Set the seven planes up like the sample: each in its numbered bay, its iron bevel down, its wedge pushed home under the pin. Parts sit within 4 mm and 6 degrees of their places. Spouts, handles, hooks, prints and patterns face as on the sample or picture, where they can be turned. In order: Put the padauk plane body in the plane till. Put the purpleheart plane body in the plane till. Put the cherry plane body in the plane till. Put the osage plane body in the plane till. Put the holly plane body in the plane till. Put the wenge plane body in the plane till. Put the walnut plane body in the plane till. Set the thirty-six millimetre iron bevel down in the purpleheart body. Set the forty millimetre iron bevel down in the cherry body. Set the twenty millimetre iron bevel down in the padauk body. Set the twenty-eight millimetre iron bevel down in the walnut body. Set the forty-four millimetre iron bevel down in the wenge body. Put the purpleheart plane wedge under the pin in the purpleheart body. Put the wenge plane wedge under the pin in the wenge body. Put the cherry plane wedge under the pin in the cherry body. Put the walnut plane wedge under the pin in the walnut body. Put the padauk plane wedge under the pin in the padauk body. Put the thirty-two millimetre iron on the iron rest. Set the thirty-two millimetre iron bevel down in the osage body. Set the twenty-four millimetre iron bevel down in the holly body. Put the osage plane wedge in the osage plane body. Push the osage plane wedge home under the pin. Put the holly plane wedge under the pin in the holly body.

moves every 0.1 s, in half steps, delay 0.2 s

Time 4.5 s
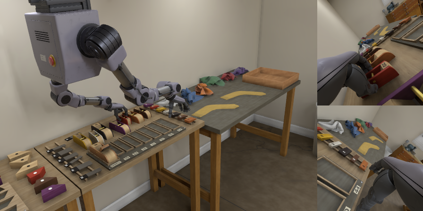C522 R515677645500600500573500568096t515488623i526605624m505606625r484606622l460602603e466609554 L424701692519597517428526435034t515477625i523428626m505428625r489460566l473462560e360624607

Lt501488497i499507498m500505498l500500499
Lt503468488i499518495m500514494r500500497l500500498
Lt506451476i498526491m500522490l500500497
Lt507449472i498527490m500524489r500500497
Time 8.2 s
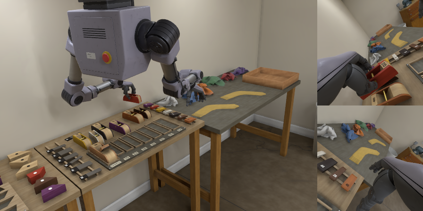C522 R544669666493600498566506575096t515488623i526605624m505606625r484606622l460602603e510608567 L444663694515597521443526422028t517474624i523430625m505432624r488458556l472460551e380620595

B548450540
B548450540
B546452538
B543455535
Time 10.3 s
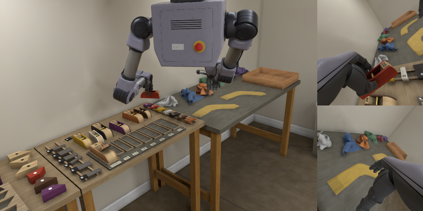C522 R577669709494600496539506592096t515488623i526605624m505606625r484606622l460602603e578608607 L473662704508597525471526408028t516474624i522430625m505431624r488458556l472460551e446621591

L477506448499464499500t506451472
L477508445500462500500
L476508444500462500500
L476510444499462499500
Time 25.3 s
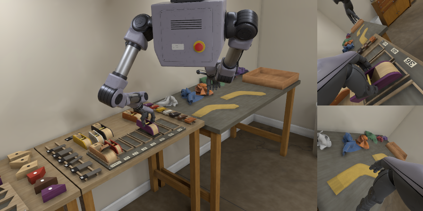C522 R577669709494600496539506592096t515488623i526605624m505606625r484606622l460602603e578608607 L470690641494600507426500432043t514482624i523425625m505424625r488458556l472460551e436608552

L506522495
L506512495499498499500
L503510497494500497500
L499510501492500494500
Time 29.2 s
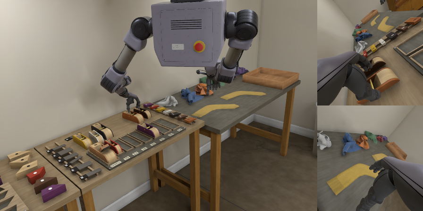C522 R577669709494600496539506592096t515488623i526605624m505606625r484606622l460602603e578608607 L443688699500600499433500426066t515494624i524413625m505413625r489460566l473462560e431609609

L500500500
hold
L500502500
L499522501501498501500
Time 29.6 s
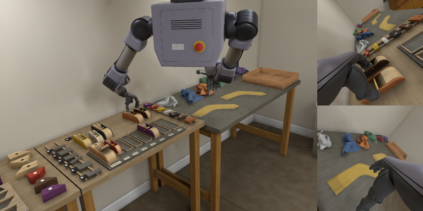C522 R577669709494600496539506592096t515488623i526605624m505606625r484606622l460602603e578608607 L442688700500600500433500426066t515494624i524413625m505413625r489460566l473462560e432609610

L499540501
L501542501
L500536500t500498500i500501500m500502500
L500532500t500495500i500505500m500505500
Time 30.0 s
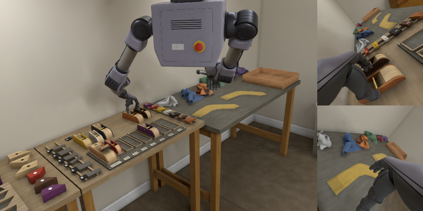C522 R577669709494600496539506592096t515488623i526605624m505606625r484606622l460602603e578608607 L441692701500600500434500425066t515494624i524413625m505413625r489460566l473462560e434610611

L500528500t500495500m500505500
L499516501t500495500i500505500m500505500
Lt500496500i500505500m500505500
Lt500496500i500505500m500505500
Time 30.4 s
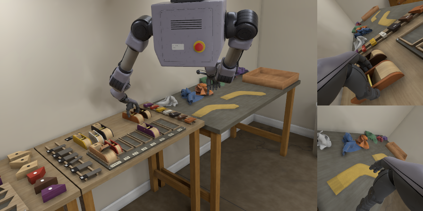C522 R577669709494600496539506592096t515488623i526605624m505606625r484606622l460602603e578608607 L441700701500600500434500425057t515489624i524417625m505417625r489460566l473462560e439612616

Lt500496500i500505500m500505500
Lt500492499m500504499
Lt502470494i499514498m500514496r500500498l500500498
L501498499t505451483i498524495m500523492r500500497
L503480497t506447478i498527493m500526490l500500497
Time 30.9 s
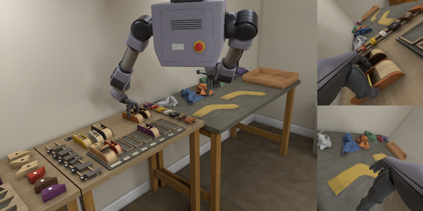C522 R577669709494600496539506592096t515488623i526605624m505606625r484606622l460602603e578608607 L441700701500600500434500425051t515487624i523422626m505421626r489460566l473462560e439612616

L509460492501502501500t506446476i498530491m500529489r500500497
L530456467503502503500r500500497l500500498
L554460440503504503500m500530489l500500498
L570468422501504501500t508446476r500499497l500500498
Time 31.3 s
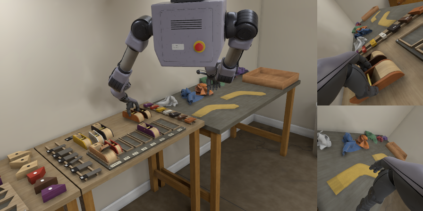C522 R577669710494600496539506592096t515488623i526605624m505606625r484606622l460602603e578608607 L443695699499600501433500426047t514484624i523422626m505422625r489460562l473462556e435612607

L573472422504504502500
L574480424504504502500r500499497l500499498
L574484421504504502500
L574488421504506502500
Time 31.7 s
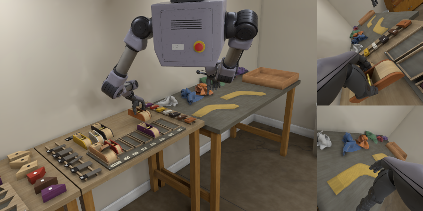C522 R577669709494600496539506592096t515488623i526605624m505606625r484606622l460602603e578608607 L456689685497600503431500427047t513484624i523422625m505422625r488459559l473462554e432613591

L573494422503506503500t509446475r500499499l500499498
L573500422501504501500
L568508427501504501500
L552516444501504501500
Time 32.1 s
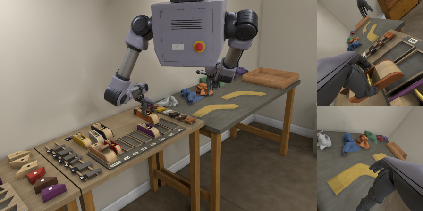C522 R577669709494600496539506592096t515488623i526605624m505606625r484606622l460602603e578608607 L474686665494600506429500430047t514484624i523422625m505422625r488458556l472461552e444618568

L534520463501502501500
L516514482
hold
hold
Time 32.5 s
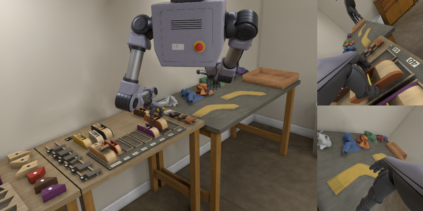C522 R577669709494600496539506592096t515488623i526605624m505606625r484606622l460602603e578608607 L484690654493599507427500431047t514484624i523422625m505422625r488457556l472460551e455619559

hold
L500500500
hold
L500506500
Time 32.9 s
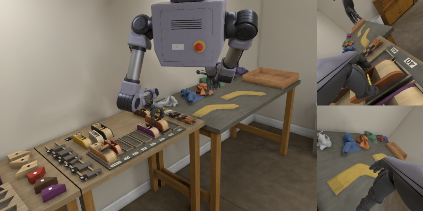C522 R577669709494600496539506592096t515488623i526605624m505606625r484606622l460602603e578608607 L484690654493599507427500431047t514484624i523422625m505422625r488457556l472460551e455619559

L500518500501500499500
L503522497
L507516493
L507512493497500497500
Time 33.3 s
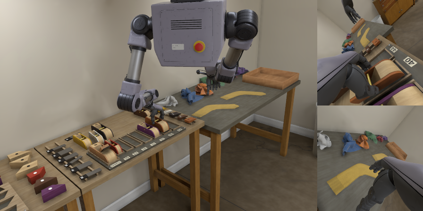C522 R577669709494600496539506592096t515488623i526605624m505606625r484606622l460602603e578608607 L484693654494599508427501431047t514484624i523422625m505422625r488457556l472460551e456620560

L501510499493500495500
L496510504490500493500
L494510505492500491500
L496508504495500494500
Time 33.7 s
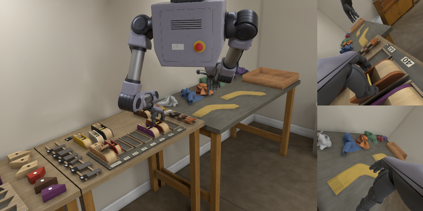C522 R577669709494600496539506592096t515488623i526605624m505606625r484606622l460602603e578608607 L485696653497600504427501431047t514484624i523422625m505422625r488457556l472460551e455620562

L499502501497500497500
hold
hold
hold
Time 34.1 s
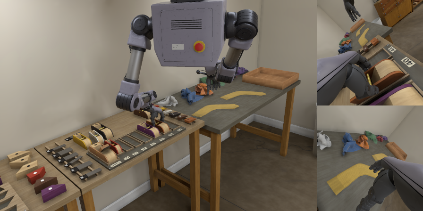C522 R577669709494600496539506592096t515488623i526605624m505606625r484606622l460602603e578608607 L484697654500600501427501431047t515484624i523422625m505422625r488457556l472460551e453620564

L499502499t504470493i499516497m500516496
Lt500501500i500501500m500501500
Li500499500m500499500
hold
Lt500499500i500499500m500499500
Lt500499500i500499500
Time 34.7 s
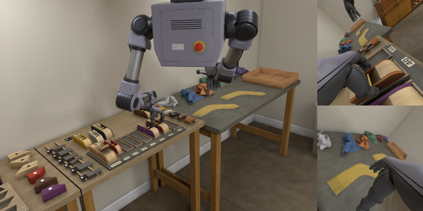C522 R577669709494600496539506592096t515488623i526605624m505606625r484606622l460602603e578608607 L484697654500600501427501431052t515487625i523421626m505420626r488457556l472460551e453620564

Lt500503499i500495500m500496500
Lt500507499i501492500m500491499r500502505l500501504
Lt501506500i501494500m500493500r500503506
Lt501502501i500498500m500498500r500502507l500501505
L500488500t500498501i500502500m500502500r500500505l500501504
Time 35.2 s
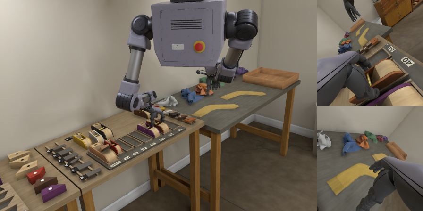C522 R577669709494600496539506592096t515488623i526605624m505606625r484606622l460602603e578608607 L484697653500600501427501431060t514490624i524415626m505415625r488458557l472461552e453620564

L500468500t500497500m500503500l500501504
L493462498500494500500i500503500m500503500r500500502
L480472496500482500500m500503500
L468484492499472501500t500495500i500503500m500503500
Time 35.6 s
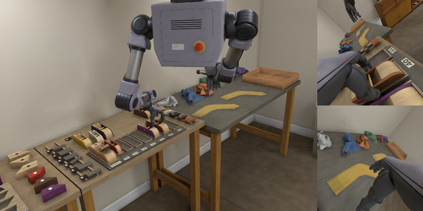C522 R577669709494600496539506592096t515488623i526605624m505606625r484606622l460602603e578608607 L484694653500600501427501431062t515491625i524414626m505414625r489460565l473462558e452619563

L461488490499466501500t500501500i500501500m500501500
L457492488499464501500t500501500
L454496488499464501500i500499500m500499500
L452496487499462501500
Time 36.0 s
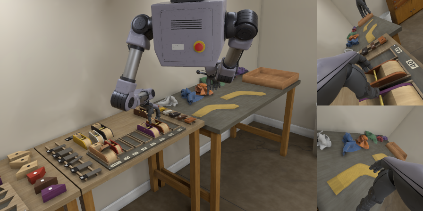C522 R577669709494600496539506592096t515488623i526605624m505606625r484606622l460602603e578608607 L478689652499600500442500419056t515488624i524417626m505417625r489460566l473462559e448616558

L452496487499462501500
L454498488499464501500
L454498488499464501500
L455498490500462500500
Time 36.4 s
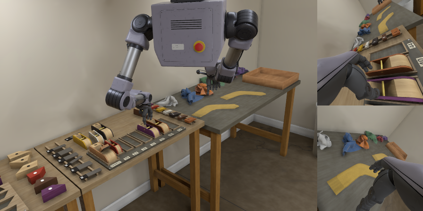C522 R577669709494600496539506592096t515488623i526605624m505606625r484606622l460602603e578608607 L467688649499600499467498406059t515490624i524416626m505416625r489460566l473462559e443612553

L454498488499462501500
L454498488497464500500
L454498488497464500500
L454498488499462501500
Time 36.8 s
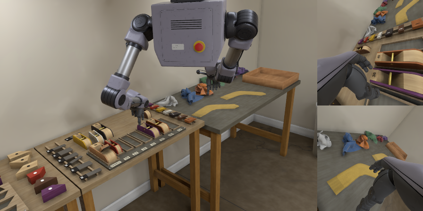C522 R577669709494600496539506592096t515488623i526605624m505606625r484606622l460602603e578608607 L456687646499600497498497400059t515490624i524416626m505416625r489460566l473462559e438608550

L454500488499462501500
L452500487500462500500
L451498488499462499500
L454498488497464500500
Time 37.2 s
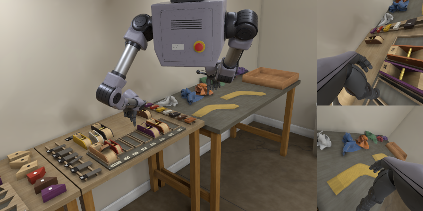C522 R577669709494600496539506592096t515488623i526605624m505606625r484606622l460602603e578608607 L445687644501600495526495404059t515490624i524416626m505416625r489460566l473462559e433604549

L454498488499464501500
L454500488499462499500
L454500488499462499500
L451500488497462500500
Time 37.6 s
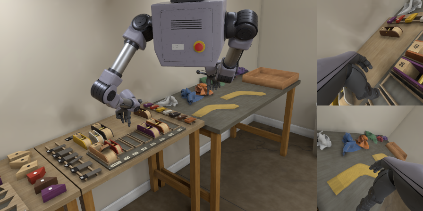C522 R577669709494600496539506592096t515488623i526605624m505606625r484606622l460602603e578608607 L435687641503600495552494415059t515490624i524416626m505416625r489460566l473462559e428601551

L452500487497464500500
L454500488500464500500
L454500488500464500500
L454500488499464499500
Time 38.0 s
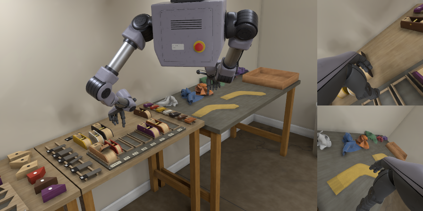C522 R577669709494600496539506592096t515488623i526605624m505606625r484606622l460602603e578608607 L426687638505600495572493431059t515490624i524416626m505416625r489460566l473462559e424598553

L451498488499462499500
L452498487499462499500
L454500485497464500500
L452500487497464500500
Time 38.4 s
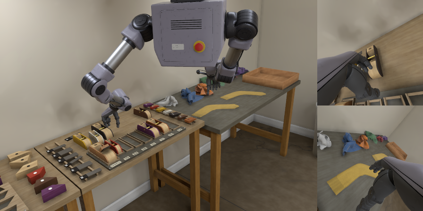C522 R577669709494600496539506592096t515488623i526605624m505606625r484606622l460602603e578608607 L415687636508600496588492454059t515490624i524416626m505416625r489460566l473462559e418595557

L454500488499462499500
L454500488500464500500
L454500488500464500500
L454500488500464497500
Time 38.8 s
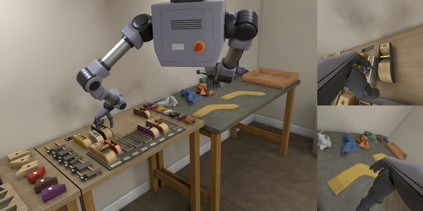C522 R577669709494600496539506592096t515488623i526605624m505606625r484606622l460602603e578608607 L405687633510600498598490481059t515490624i524416626m505416625r489460566l473462559e412590562

L451500488500462497500
L452500487499464499500
L455500487499464499500
L454500488500464500500
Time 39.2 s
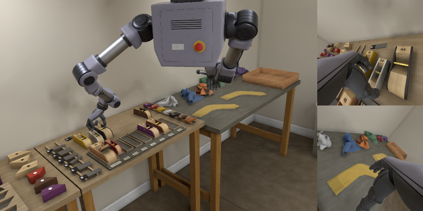C522 R577669709494600496539506592096t515488623i526605624m505606625r484606622l460602603e578608607 L395687631511599501599489509059t515490624i524416626m505416625r489460566l473462559e407585568

L452502487500462500500
L454502488499464499500
L454500488500464497500
L454500488501464499500
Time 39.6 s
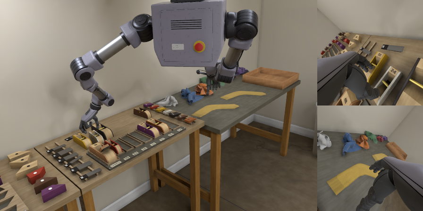C522 R577669709494600496539506592096t515488623i526605624m505606625r484606622l460602603e578608607 L383687627511599505591488539059t515490624i524416626m505416625r489460566l473462559e403580575

L455502487500466500500
L462504488500470500500
L475502493500478500500
L486502497500488500500
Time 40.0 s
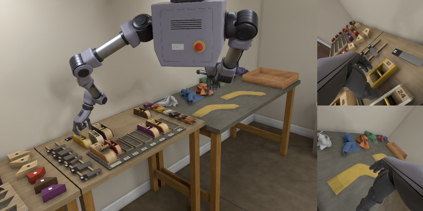C522 R577669709494600496539506592096t515488623i526605624m505606625r484606622l460602603e578608607 L374688625511599508579486560059t515490624i524416626m505416625r489460566l473462559e401578579

hold
hold
hold
L500520500
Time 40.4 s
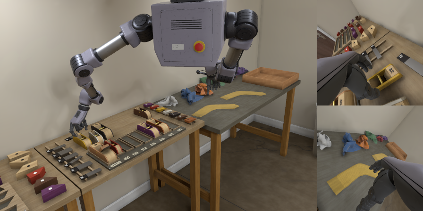C522 R577669709494600496539506592096t515488623i526605624m505606625r484606622l460602603e578608607 L370688624510599510572486568059t515490624i524416626m505416625r489460566l473462559e401579580

L500540500500498500500
L503544497
L500536500t500498500i500501500m500502500
L499532501t500495500i500505500m500505500
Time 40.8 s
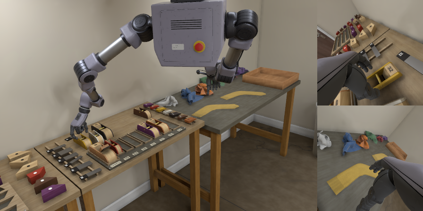C522 R577669709494600496539506592096t515488623i526605624m505606625r484606622l460602603e578608607 L370694624510599510571486569059t515490624i524416626m505416625r489460566l473462559e405586579

L500526500t500495500m500505500
L501516499t500495500i500505500m500505500
Lt500496500i500505500m500505500
Lt500496500i500505500m500505500
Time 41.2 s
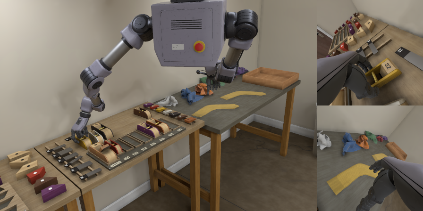C522 R577669709494600496539506592096t515488623i526605624m505606625r484606622l460602603e578608607 L370700624510599509571486569050t515486624i523421626m505421625r489460566l473462559e411595580

Lt500496500i499505500m500505500
Lt500491499i500505499m500504499
Lt502470492i499514497m500514495r500500498l500500498
Lt505452481i498524493m500523491r500500497
Lt507448475i498527491m500525489l500500497
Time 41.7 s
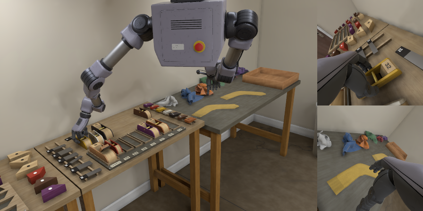C522 R577669709494600496539506592096t515488623i526605624m505606625r484606622l460602603e578608607 L370700624510599510571486569043t515483624i523425625m505425626r489460566l473462559e412596580

L499498501t507447475i498530490m500528488r500500497
Lr500500497l500500498
Ll500500498
Lr500500497l500500498
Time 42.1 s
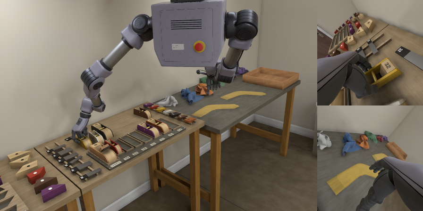C522 R577669709494600496539506592096t515488623i526605624m505606625r484606622l460602603e578608607 L370700624510599510571486569040t514480624i523426625m505426625r489460561l473462556e412595580

hold
Lt509448474r500499497l500499498
L499488501499502501500
L496466501497502500500
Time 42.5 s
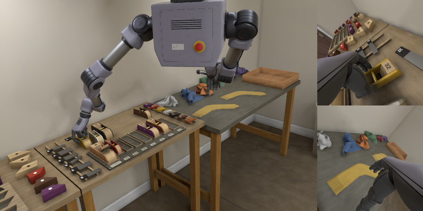C522 R577669709494600496539506592096t515488623i526605624m505606625r484606622l460602603e578608607 L370700624510599510571486569040t513480624i523426625m505426625r489460558l473462554e412595580

L494448503490508501500r500499499l500499498
L491434505481518503500
L497430508476522506500
L504432504473524506500t509448474r500499499l500499500
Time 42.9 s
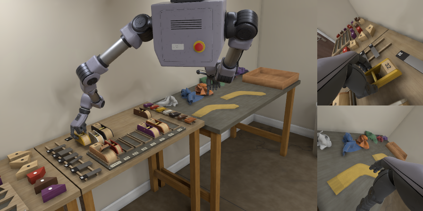C522 R577669709494600496539506592096t515488623i526605624m505606625r484606622l460602603e578608607 L369692624509600504575491566040t514480624i523426625m505426625r488459557l473461552e407589580

L517442501471526504500
L529448496471526504500
L549458488474524505500
L569470480480524505500
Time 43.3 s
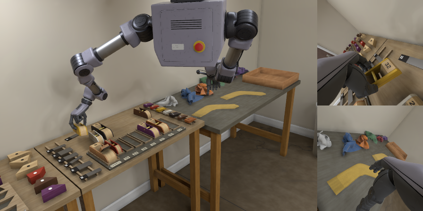C522 R577669709494600496539506592096t515488623i526605624m505606625r484606622l460602603e578608607 L371678624503598482586506550040t515480624i523426625m505426625r488457556l472460551e401579583

L589486476489520502500
L600504479501510501500
L607518486514500501500
L605526493523492501500
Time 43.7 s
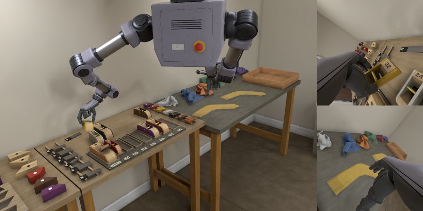C522 R577669709494600496539506592096t515488623i526605624m505606625r484606622l460602603e578608607 L387672619496596471593515535040t515480624i523426625m505426625r488457555l472460551e401578579

L602526502527488500500
L604528507528482498500
L603528512527480497500
L603526517526478495500
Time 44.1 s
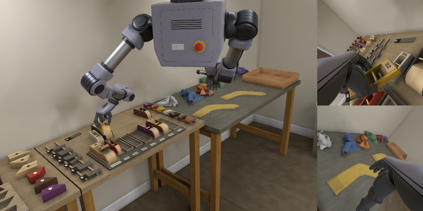C522 R577669709494600496539506592096t515488623i526605624m505606625r484606622l460602603e578608607 L411678619497599488590508543040t515480624i523426625m505426625r488457555l472460551e416596564

L602524520524478497500
L601520521521478497500
L604522524519478494500
L598522524514480495500
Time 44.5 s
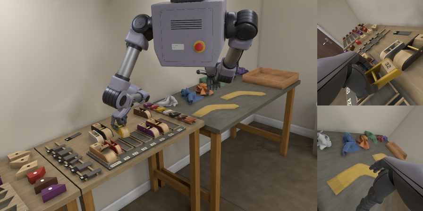C522 R577669709494600496539506592096t515488623i526605624m505606625r484606622l460602603e578608607 L433683623499600506582497558040t515480624i523426625m505426625r488457555l472460551e440612557

L581522521509484495500
L560522515503490494500
L534516510500494497500
hold
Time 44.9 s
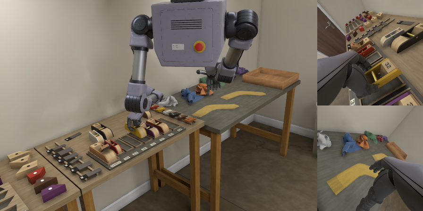C522 R577669709494600496539506592096t515488623i526605624m505606625r484606622l460602603e578608607 L454689629502599515572488568040t515480624i523426625m505426625r488457555l472460551e466622560

hold
hold
hold
L501514499500502503500
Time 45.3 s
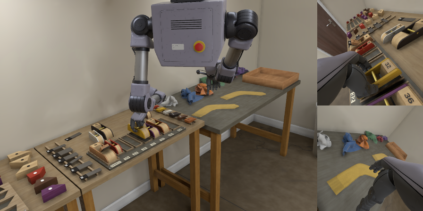C522 R577669709494600496539506592096t515488623i526605624m505606625r484606622l460602603e578608607 L456690629502599515571488569040t515480624i523426625m505426625r488457555l472460551e468622561

L504528496501506507500
L509524492
L507512490500500500500
L502508496496500496500
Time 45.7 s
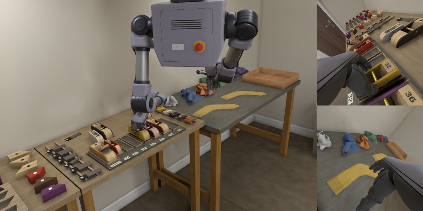C522 R577669709494600496539506592096t515488623i526605624m505606625r484606622l460602603e578608607 L457694629500599515573489567040t515480624i523426625m505426625r488457555l472460551e470623560

L497510503493500493500
L496510504490500493500
L496508504492500494500
L496504504496500496500
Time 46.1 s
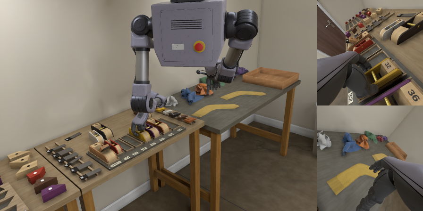C522 R577669709494600496539506592096t515488623i526605624m505606625r484606622l460602603e578608607 L457696628504599512573489568040t515480624i523426625m505426625r488457555l472460551e470623561

L499500501
hold
hold
hold
hold
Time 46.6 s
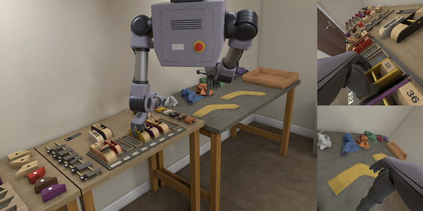C522 R577669709494600496539506592096t515488623i526605624m505606625r484606622l460602603e578608607 L457697628506599509573489568040t515480624i523426625m505426625r488457555l472460551e468623564

L500500500
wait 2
L500502500t503471492i499516497m500515496
Lt499500500i500501500m500501500
Lt500501500i500499500m500499500
hold
Lt500499500i500499500m500499500
Lt501500500i500499500
